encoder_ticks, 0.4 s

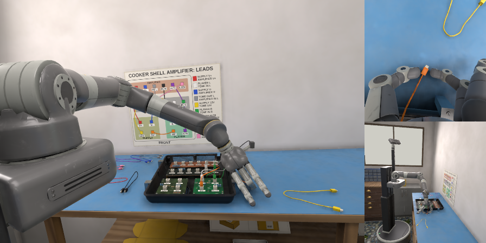R joints -31 89 -64 97 -78 -38 -83, 645 -270 10, 21 -47 -86, -89 -45 3, 21, tips 0 -23 158, 30 123 158, 0 21 160, -30 126 156. Torso joints 889. Base. Camera -128 -424 437, 85 50 -19, 49 -87 -8
1698,3064,1322,3147,1162,1614,1100,21,0,-23,158,30,123,158,0,21,160,-30,126,156,889,0,0,2048

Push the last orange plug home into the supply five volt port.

1701,3060,1331,3158,1201,1626,1058,21,0,-23,158,30,125,156,0,21,160,-30,127,153,889,0,0,2048
